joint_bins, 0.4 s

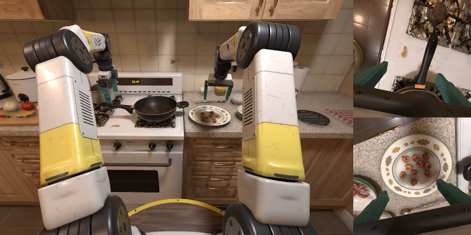R joints -1 37 -4 69 -10 53 7, 789 -211 161, 35 -4 -94, 10 99 0, 110. L joints 19 39 12 56 -19 75 -94, 735 353 194, 16 5 -99, 99 5 16, 110. Camera -44 2 516, 86 1 -51, 1 -100 0

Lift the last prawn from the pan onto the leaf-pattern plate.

128 128 128 128 128 128 128 255 128 128 128 127 128 129 127 255
